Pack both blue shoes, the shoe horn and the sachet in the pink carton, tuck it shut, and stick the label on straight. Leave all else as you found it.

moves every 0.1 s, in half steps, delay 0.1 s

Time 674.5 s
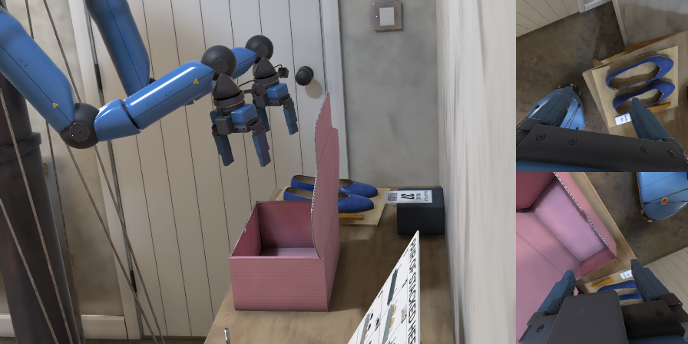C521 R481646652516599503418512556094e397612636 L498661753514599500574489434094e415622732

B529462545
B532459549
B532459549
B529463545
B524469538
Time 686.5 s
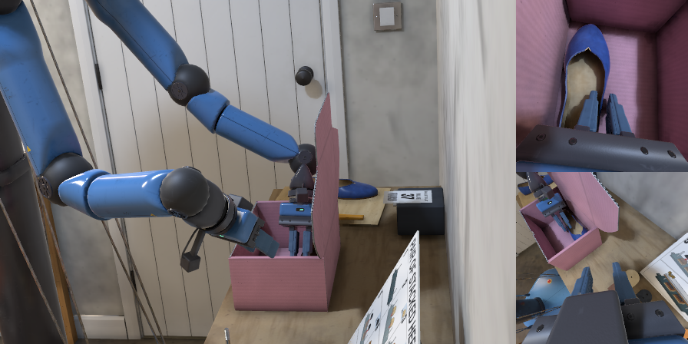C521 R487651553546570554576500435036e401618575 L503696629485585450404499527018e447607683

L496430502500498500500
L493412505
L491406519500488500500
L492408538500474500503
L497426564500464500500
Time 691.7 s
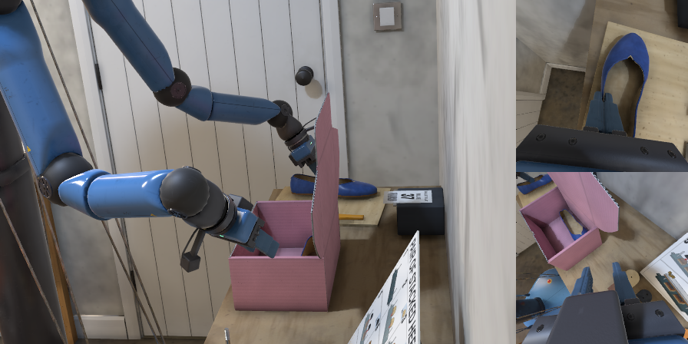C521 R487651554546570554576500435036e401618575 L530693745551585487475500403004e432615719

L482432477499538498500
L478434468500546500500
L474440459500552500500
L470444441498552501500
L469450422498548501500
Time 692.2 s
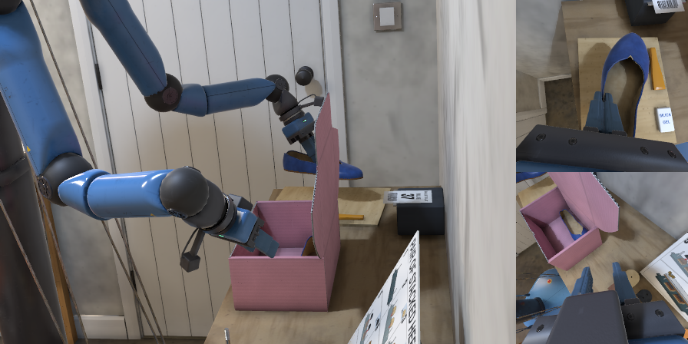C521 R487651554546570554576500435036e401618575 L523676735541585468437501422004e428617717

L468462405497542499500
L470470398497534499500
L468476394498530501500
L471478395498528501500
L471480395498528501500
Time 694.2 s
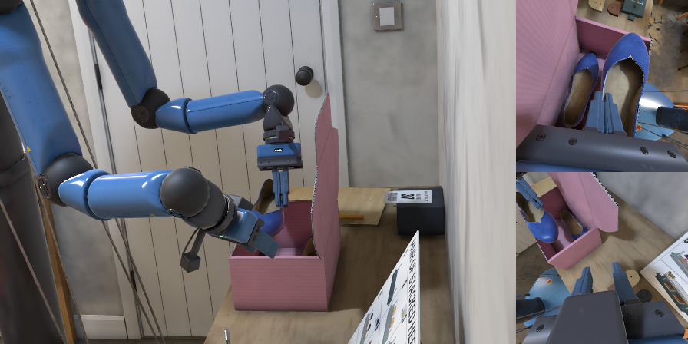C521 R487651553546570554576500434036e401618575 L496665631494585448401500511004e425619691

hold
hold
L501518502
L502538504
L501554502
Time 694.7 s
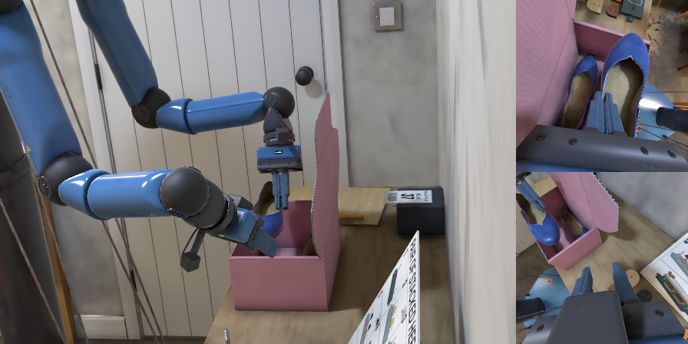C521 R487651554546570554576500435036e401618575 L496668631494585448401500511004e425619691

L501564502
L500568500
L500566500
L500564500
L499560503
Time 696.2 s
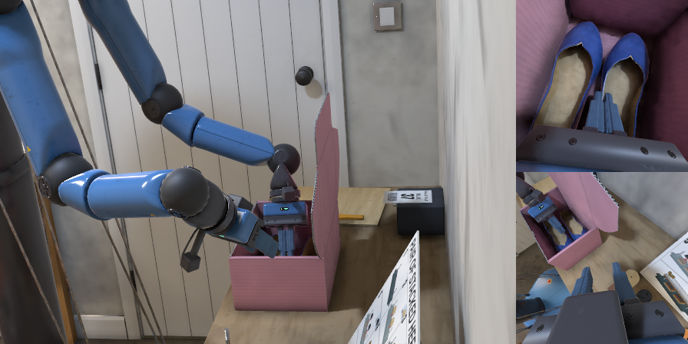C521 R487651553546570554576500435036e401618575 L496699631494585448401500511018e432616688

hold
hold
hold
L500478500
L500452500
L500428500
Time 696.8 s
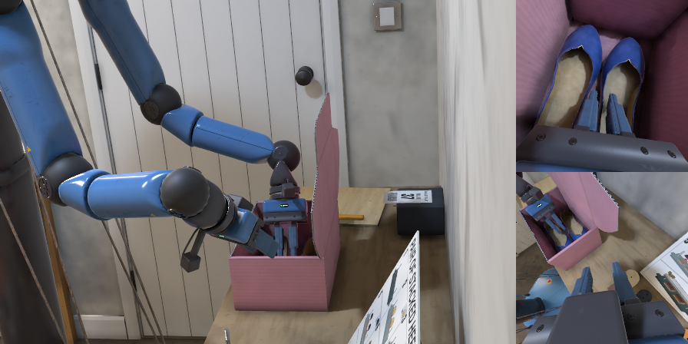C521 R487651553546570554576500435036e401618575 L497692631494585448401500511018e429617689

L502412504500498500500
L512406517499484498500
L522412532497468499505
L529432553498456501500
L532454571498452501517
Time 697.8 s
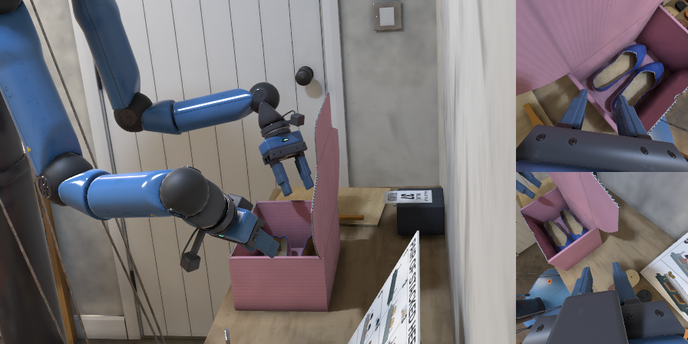C521 R487651554546570554576500435036e401618575 L509668664531583454417501445055e411623700

L529526594499450498500
L529538590499450498500
L531548587499450498500
L531554583499450498500
L528556577499452498500
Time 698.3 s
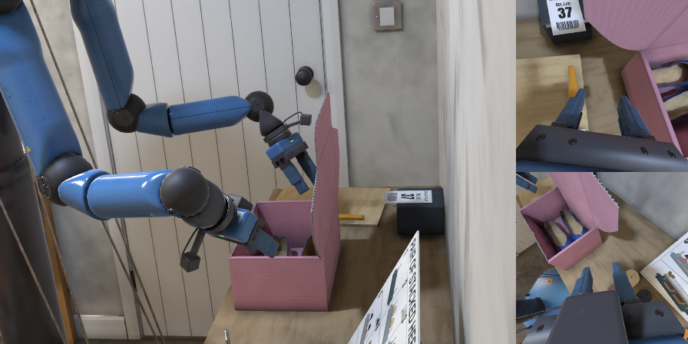C521 R487651553546570554576500434036e401618575 L517679688550582472451500413055e408623702

L524546562500462500500
L516532543500474500500
L509516522502486499500
L501506506502494499500
hold
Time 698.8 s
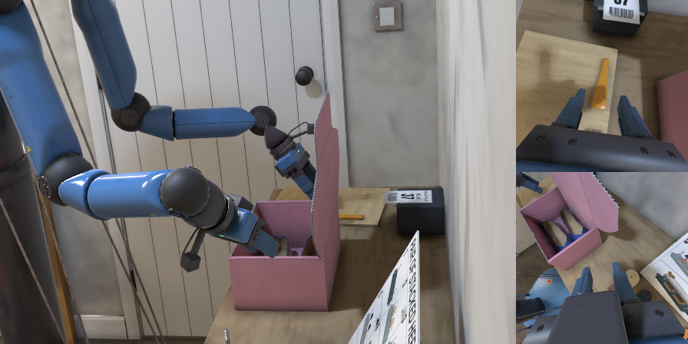C521 R487651554546570554576500435036e401618575 L521686698555582484471500404055e410623702

hold
L509514496500502500500
L517528495
L524536494
L525538493
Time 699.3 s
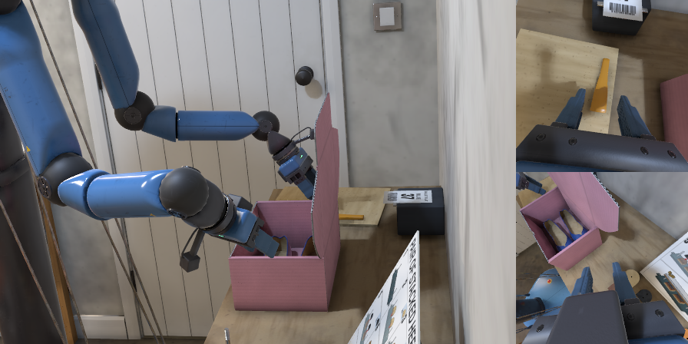C521 R487651554546570554576500434036e401618575 L524692697555582483471500404055e415622703

L523534492
L517528495
L514520496
L511516495
L506510498
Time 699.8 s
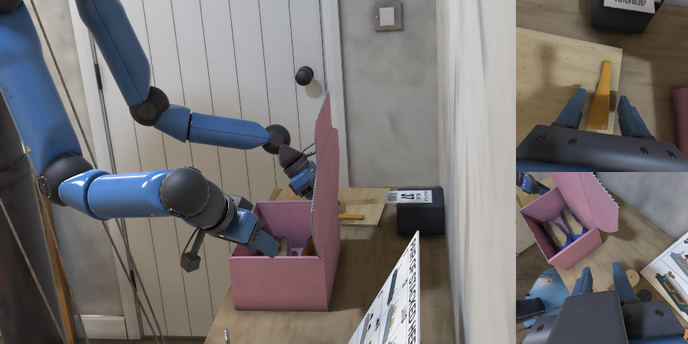C521 R487651553546570554576500434036e401618575 L529699695555582483471500404055e423620703

hold
hold
L500498500500500500462
hold
hold
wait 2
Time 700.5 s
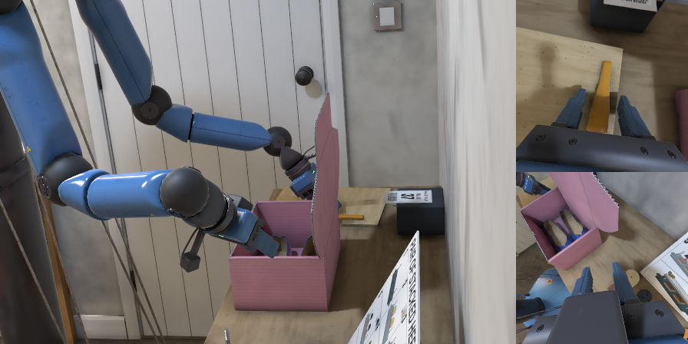C521 R487651553546570554576500435036e401618575 L529700695555582483471500404035e423620703

hold
hold
hold
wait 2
L488480503
L473458503500502500500
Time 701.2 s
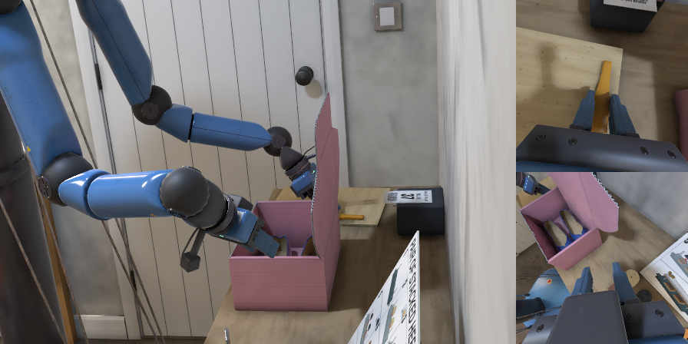C521 R487651553546570554576500434036e401618575 L528698696555582483471500404027e421621702

L462440497500510500500
L457428486500520500500
L455418471500530500500
L456416458498536501500
L461424438498540501500
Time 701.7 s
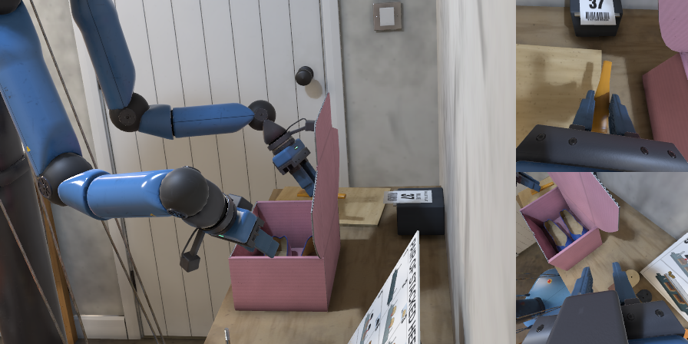C521 R487651554546570554576500435036e401618575 L517678690550582472452500412027e408623702

L466438421500542500500
L473456407500538500500
L478470396498534501500
L480482391498528501500
L482490390498524501500
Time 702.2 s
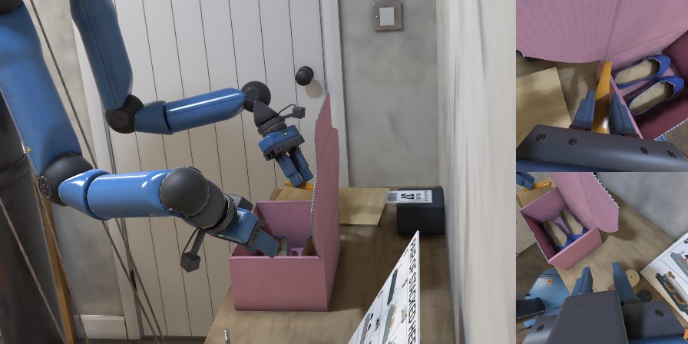C521 R487651553546570554576500434036e401618575 L509666664539582458426501433027e408623700

L482498392498522501500
L484502392500520500500
L485504393500518500500
L486504400498518501500
L487504419498514501500
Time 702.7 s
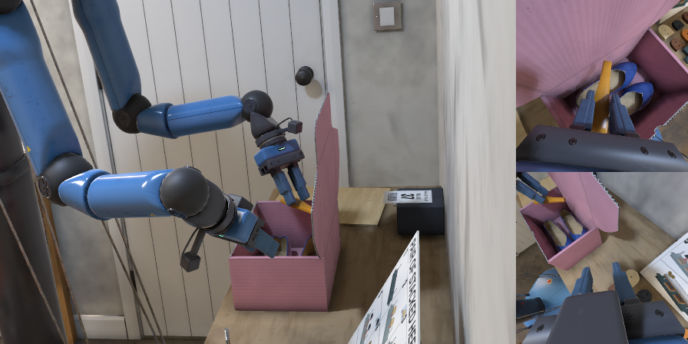C521 R487651553546570554576500434036e401618575 L505667633529582451414500449027e414622695

L491502443500510500500
L494500470500506500500
hold
hold
hold
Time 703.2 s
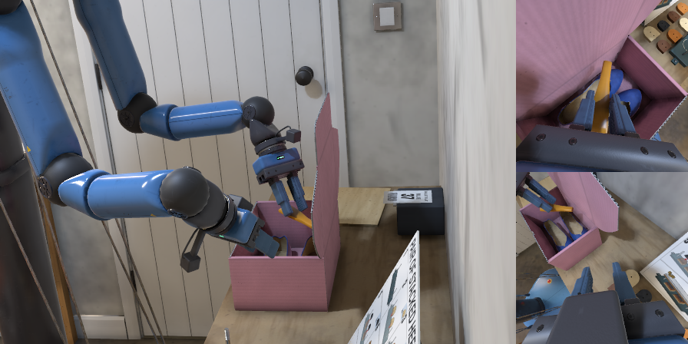C521 R487651553546570554576500435036e401618575 L504667627528582450412500452027e416622693

hold
L500518496
L502538490
L505554491
L507562497
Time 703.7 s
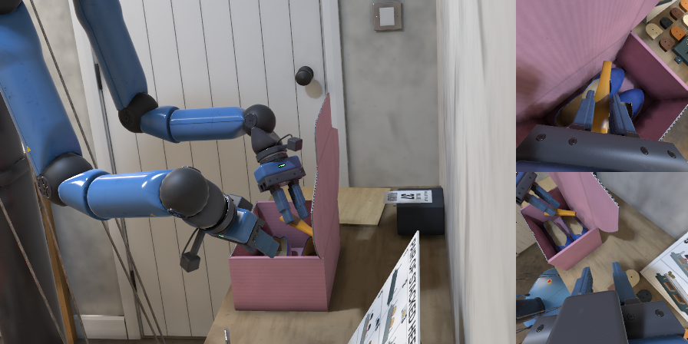C521 R487651553546570554576500434036e401618575 L504675626527582450412500452027e417621692

L511564500
L511558500
L506546499
L502532499
L500524500
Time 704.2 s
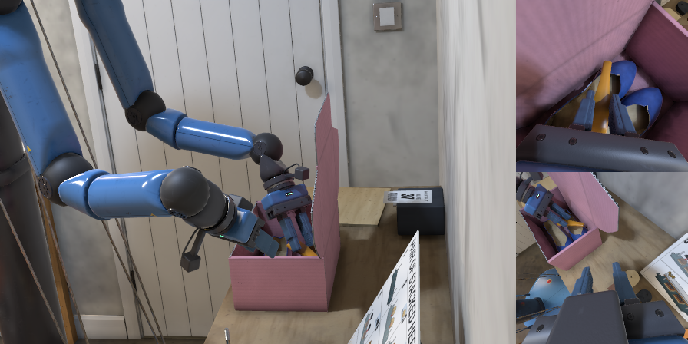C521 R487651553546570554576500434036e401618575 L507690625527582450412500452027e421620690

L498520501
L498512501
L500504500500500500512
hold
hold
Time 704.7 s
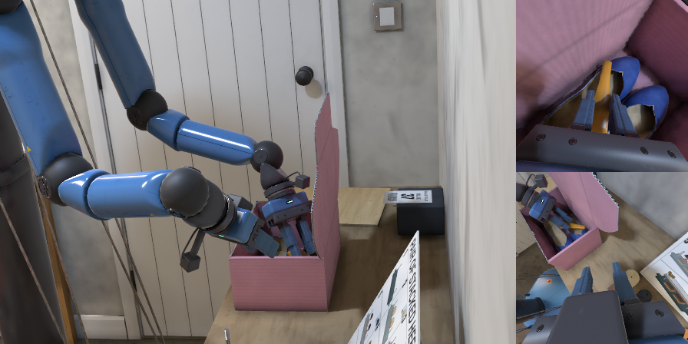C521 R487651553546570554576500435036e401618575 L507692626527582450412500452038e422620689

hold
hold
hold
L496476502
L491450504500498500500
L486428513500496500500
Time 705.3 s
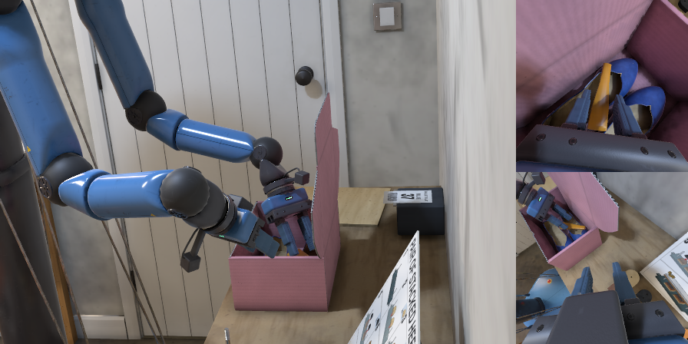C521 R487651553546570554576500435036e401618575 L506687626528582450413500451039e420621691

L482414525500492500500
L481418547501484502500
L480432570501476502509
L474458587501474502500
L467482597501474502516
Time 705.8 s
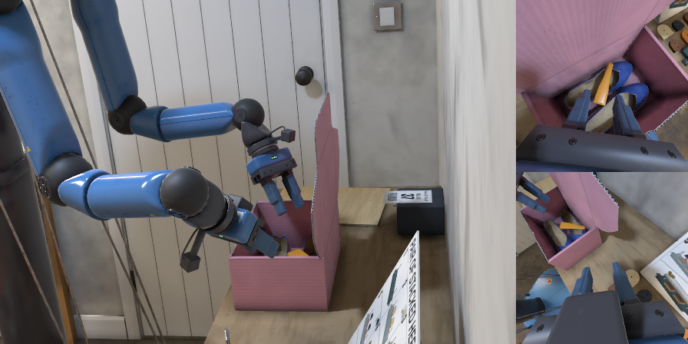C521 R487651553546570554576500435036e401618575 L500668641535582456422500438039e406624698

L464496600501474502500
L462500599502474504523
L462506601503474503500
L468510603503474501504
L475518604501474502500
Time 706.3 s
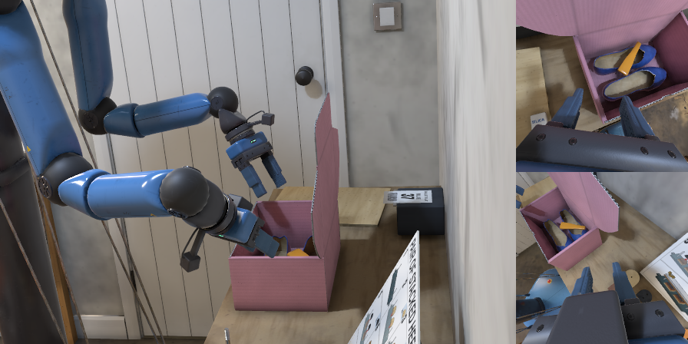C521 R487651553546570554576500435036e401618575 L489668671544584467441499419066e386623704

L483528603501474502500
L493540601503474503500
L503550599503472503500
L511554593503474501500
L515556587503476501500
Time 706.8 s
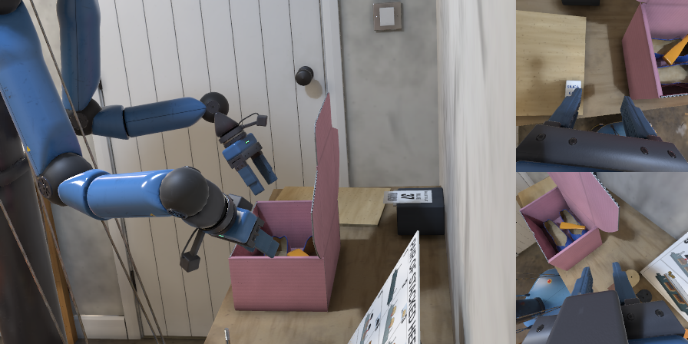C521 R487651553546570554576500434036e401618575 L489680698549585479462499407066e381622700

L513548571503480501500
L508534549503486501500
L505518526503492501500
hold
hold
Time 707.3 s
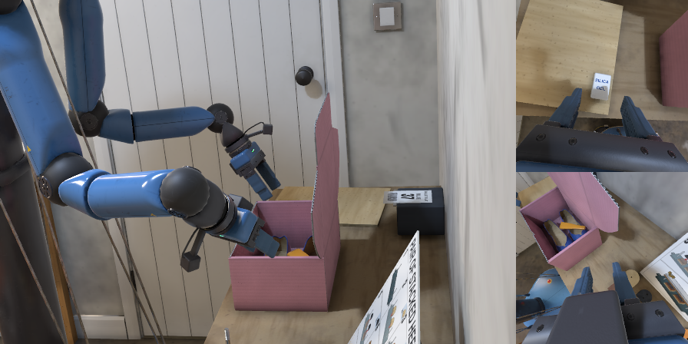C521 R487651554546570554576500435036e401618575 L491686707550585484470500404066e385623699

hold
L508514499
L518528497
L524536494
L525540493
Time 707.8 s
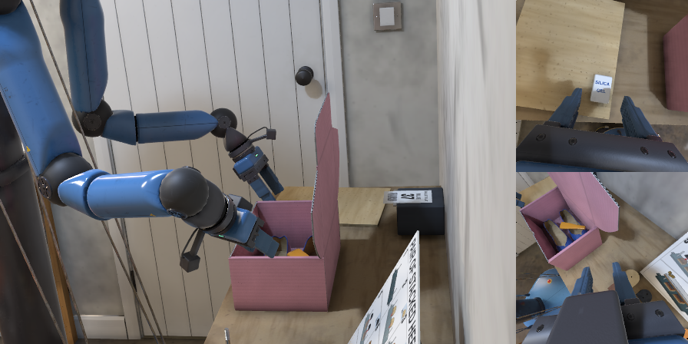C521 R487651553546570554576500434036e401618575 L494692706550586485470500404066e389623700

L521536493
L516528496
L512522497
L509518496
L506510498
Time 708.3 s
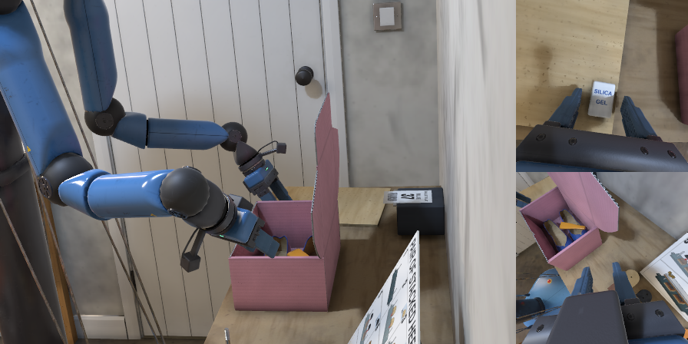C521 R487651553546570554576500434036e401618575 L499700704549586485470500404066e395624701

hold
hold
L500498500500500500461
hold
hold
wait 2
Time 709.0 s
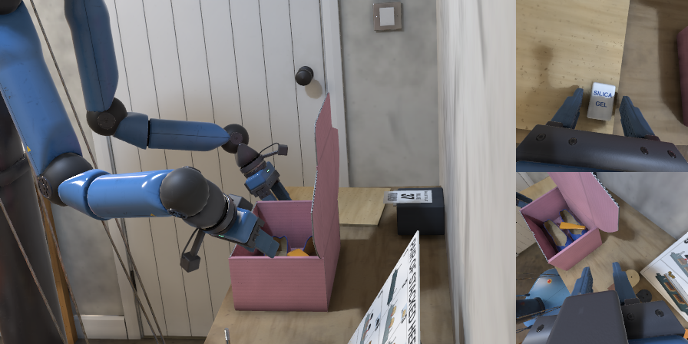C521 R487651553546570554576500435036e401618575 L499700704549586485470500404047e395624701

hold
hold
hold
hold
L500478500
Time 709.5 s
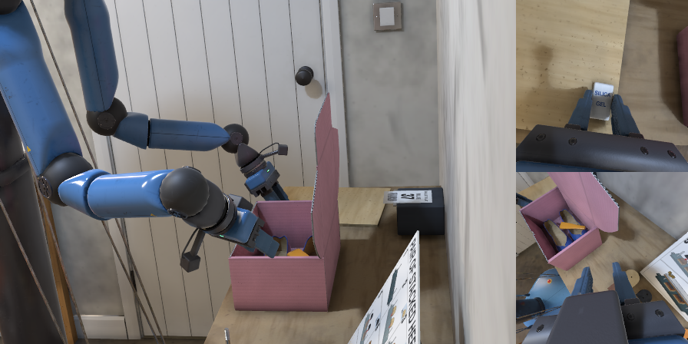C521 R487651553546570554576500435036e401618575 L499700704549586485470500404034e395624701

L498454496500504500490
L496436486501520502500
L496426476500536500500
L494426466500546500500
L497430458498550501500
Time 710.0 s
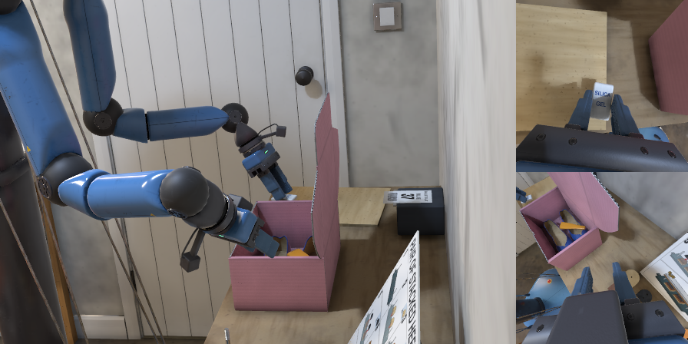C521 R487651553546570554576500435036e401618575 L498683699545586474449501414033e394624701

L506438443498552501500
L516446430498552501500
L525456415498550501500
L527464406500548500500
L520474400500542500500
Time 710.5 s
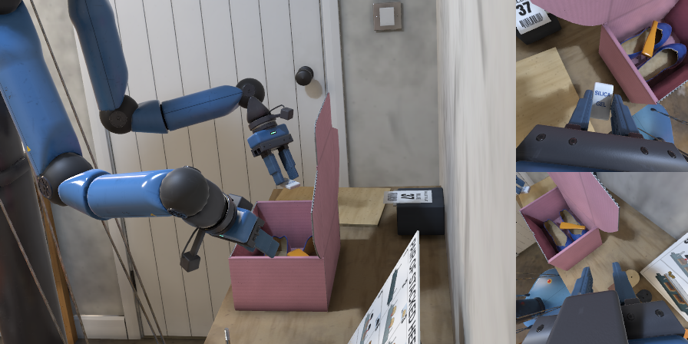C521 R487651554546570554576500434036e401618575 L503668676526586456413500450033e407623702

L513482397498538501500
L501490395498534501500
L489494394498530501500
L481498395498526501500
L478500396500522500500
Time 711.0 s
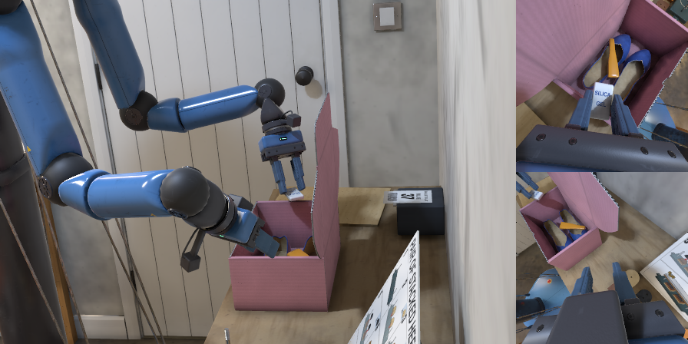C521 R487651554546570554576500434036e401618575 L502667647511586450403499478033e417622697

L478502396499522498500
L477504399498522501500
L477504401498522501500
L479502405498522501500
L482502423500516500500
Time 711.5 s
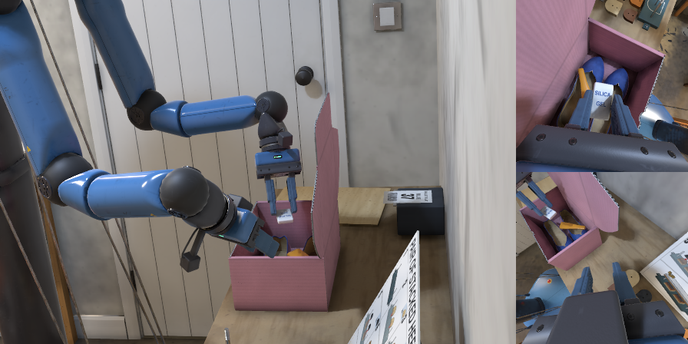C521 R487651553546570554576500434036e401618575 L496668622501586449400499497033e424619689

L488500446499510498500
L493500473497506499500
hold
hold
hold
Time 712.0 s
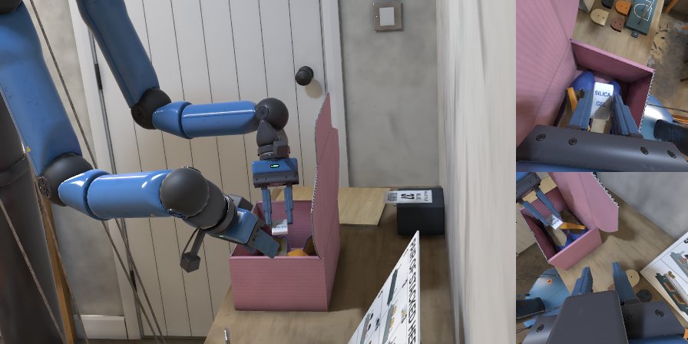C521 R487651553546570554576500435036e401618575 L494668615499585448400500502033e426618686

L504518498
L507538495
L508552494
L510560498
L509562501
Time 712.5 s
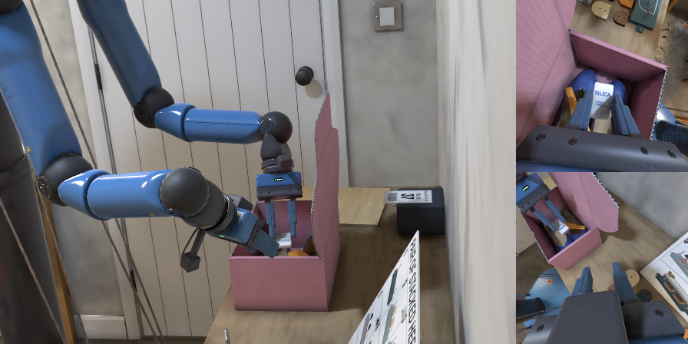C521 R487651553546570554576500434036e401618575 L496679614499585448400499502033e428617684

L509560501
L506546499
L503532501
L501524502
L500520500
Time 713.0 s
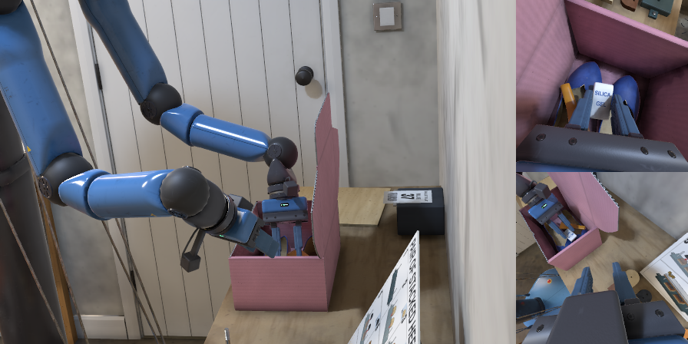C521 R487651553546570554576500434036e401618575 L498692614499585448400500502033e432615682

hold
L498502501502500499513
hold
hold
hold
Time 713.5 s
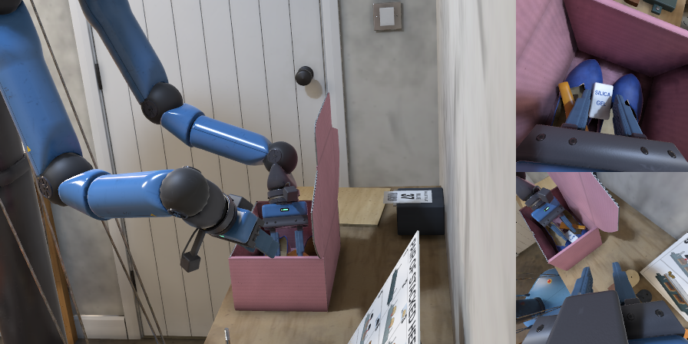C521 R487651553546570554576500435036e401618575 L497692614499586449400500502046e433615682

hold
hold
hold
hold
hold
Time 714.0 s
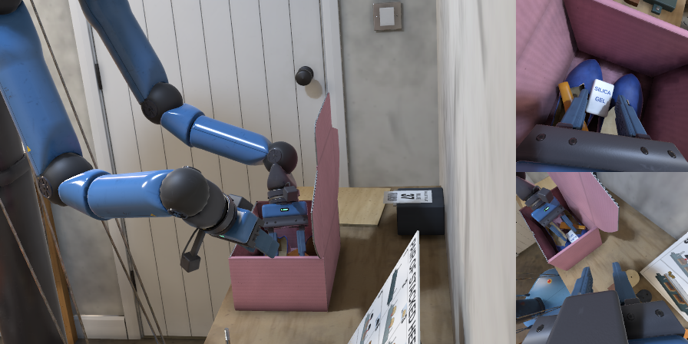C521 R487651553546570554576500435036e401618575 L497692614499586449400500502046e433615682

hold
hold
L500476500
L501448502500500500497
L501424508499504498500
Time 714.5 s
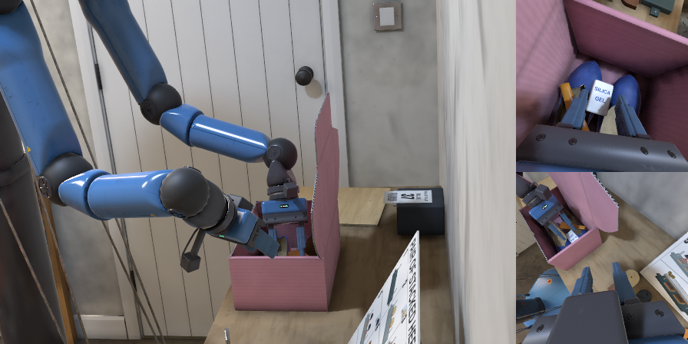C521 R487651553546570554576500435036e401618575 L498687614499586449400500502046e431616683

L502408514498510496493
L504404531500522489500
L507406547500536480497
L510422565498554470500
L518440577497572462500
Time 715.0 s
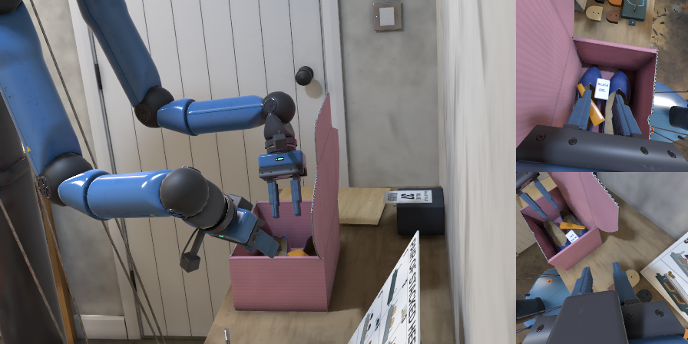C521 R487651553546570554576500435036e401618575 L499662625498586448406516529036e427618688

L521464585496582456500
L523484584497586451500
L523492584497588451500
L523492584497588451500
R506500498498496501500 L523494584494588450500
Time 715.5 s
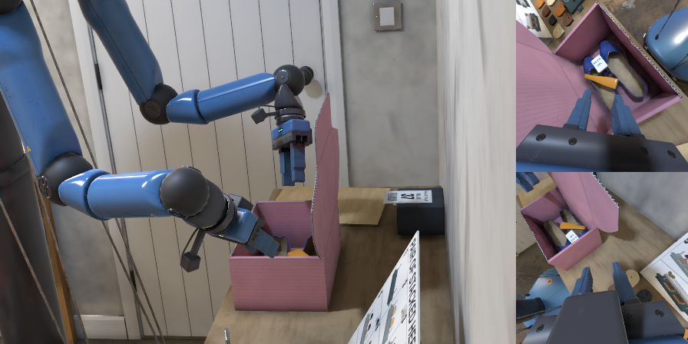C521 R487651553546570554576500435036e401618575 L506656650495585448479550584036e430618695

R512500497496490502500 L524494583494588450500
R519498498493482505500 L524494583494588450500
R522494500490476507500 L522494582494588450500
R524492501490472507500 L524492581494586450500
R525492502490472507500 L524492581492586451500
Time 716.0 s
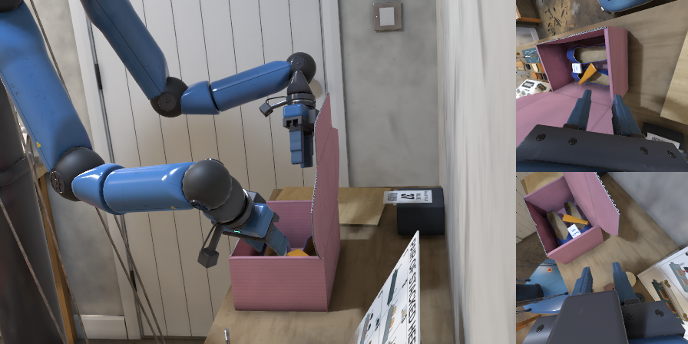C521 R492650553533576556586500450036e411613570 L511655671492585448561546565036e437615702

R527492502487472505500 L534488581491588449500
R529492501487470505500 L546482578491590449500
R536492502488470507500 L563476567490584452500
R544492505488472507500 L579472549491574458500
R548494506491478504500 L577474522495554467500
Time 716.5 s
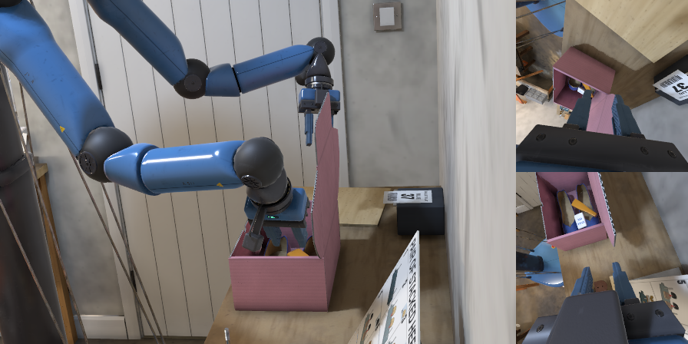C521 R502648554513583554597501476036e427603565 L526649690488584447599510493036e454604710

R546496506 L558486493497526484500
R530498505498498501500 L533496480
R512498502 L510496487501500497500
hold
hold
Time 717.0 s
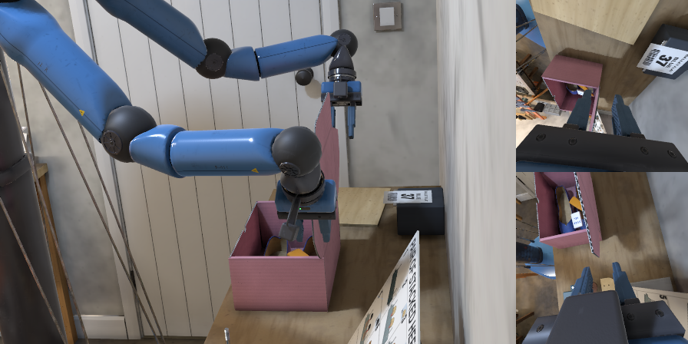C521 R509648555509585552598502480036e434597564 L535648688489585448598502481036e462597709

L501500502500500500500
hold
L502500499
hold
R499500503 L497498497
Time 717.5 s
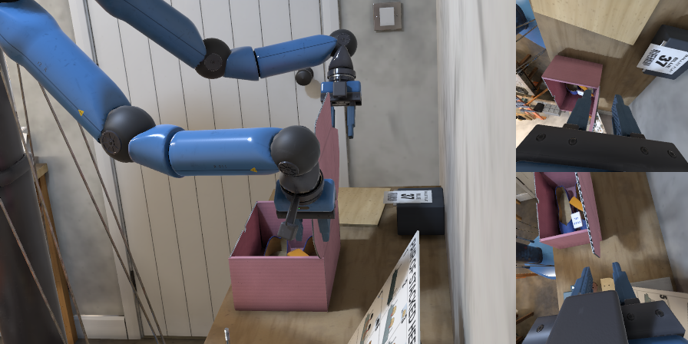C521 R509648555509585552598502480036e434597564 L535648688488585448598502481036e462597709

R503500516 L495498483
R507500532500500500494 L492500466500500500494
R508500540 L492500460
R509498542500500500488 L493500457500500500488
R508498540 L493500457
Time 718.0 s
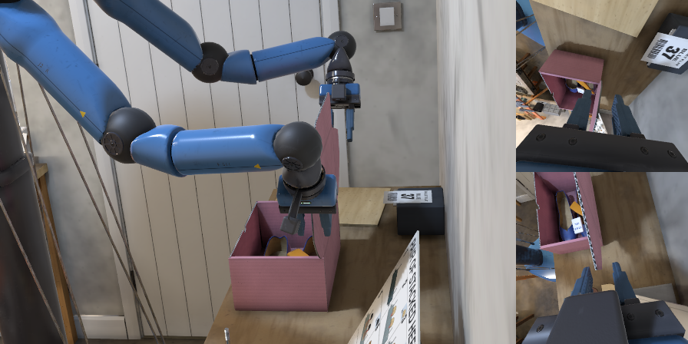C521 R511648564509585552598502480030e434599568 L533648680488585448598502481036e460599705

R506500534 L492498462
R505500522 L495498478
hold
hold
R500498500500500500476 L499500503500500500476
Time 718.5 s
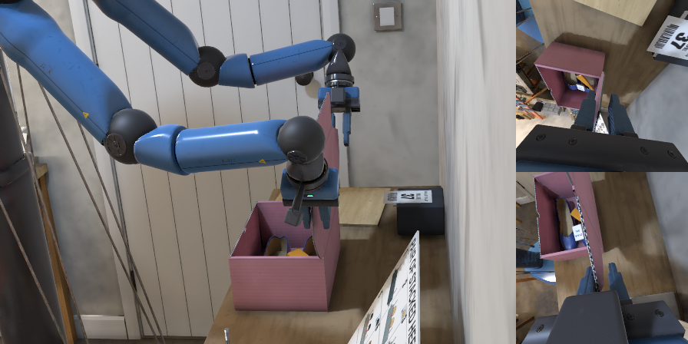C521 R512648568509585552598502480024e434600571 L532648675488585448598502481017e459600703

hold
L500500500
hold
hold
hold
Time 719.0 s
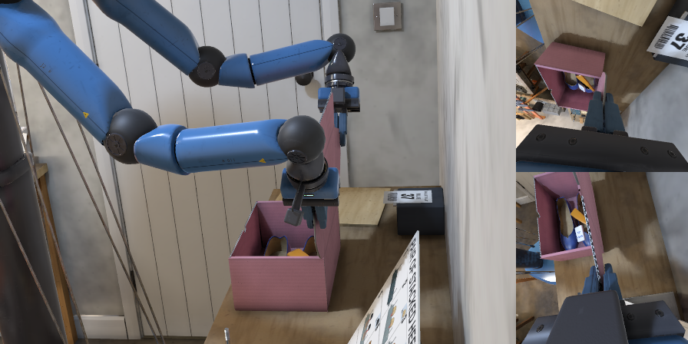C521 R512648568509585552598502480007e434600571 L532648675488585448598502481007e459600703

hold
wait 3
R492500501500512500500 L491498499500490500500
R486500502500524500500 L481498502500476500500
R475500508500534500500 L471496499499464498500
R469500513500544500500 L464496498501456497500
